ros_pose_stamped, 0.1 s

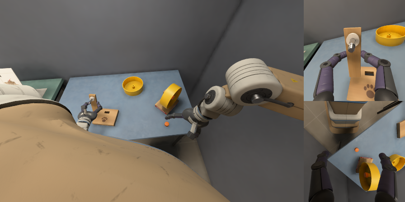R 272 -14 269, -6 20 -98, 7 98 20, 126, tips 0 -74 146, 0 74 147. L 206 524 163, 77 55 -33, 52 -83 -19, 29, tips 0 22 145, 0 -24 146. Base. Camera 75 34 721, 48 25 -84, 46 -89 0
right_pose: {position: {x: 0.2717, y: -0.0139, z: 0.2685}, orientation: {x: -0.030, y: -0.994, z: -0.102, w: 0.033}}
right_gripper: {position: 0.1261}
right_thumb: {thumb_x: 0.0000, thumb_y: -0.0744, thumb_z: 0.1461}
right_index: {index_x: 0.0000, index_y: 0.0737, index_z: 0.1467}
left_pose: {position: {x: 0.2062, y: 0.5237, z: 0.1628}, orientation: {x: -0.797, y: -0.170, z: -0.531, w: 0.233}}
left_gripper: {position: 0.0291}
left_thumb: {thumb_x: 0.0000, thumb_y: 0.0218, thumb_z: 0.1452}
left_index: {index_x: 0.0000, index_y: -0.0240, index_z: 0.1461}
base: {forward: 0.0000, left: 0.0000, turn_left: 0.000}

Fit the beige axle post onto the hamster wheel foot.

right_pose: {position: {x: 0.2717, y: -0.0142, z: 0.2685}, orientation: {x: -0.030, y: -0.994, z: -0.102, w: 0.033}}
right_index: {index_x: 0.0000, index_y: 0.0736, index_z: 0.1468}
left_pose: {position: {x: 0.2134, y: 0.5028, z: 0.1538}, orientation: {x: -0.757, y: -0.154, z: -0.605, w: 0.194}}
left_gripper: {position: 0.0146}
left_thumb: {thumb_x: 0.0000, thumb_y: -0.0044, thumb_z: 0.1332}
left_index: {index_x: 0.0000, index_y: 0.0158, index_z: 0.1262}
base: {forward: 0.0000, left: -0.0001, turn_left: 0.000}
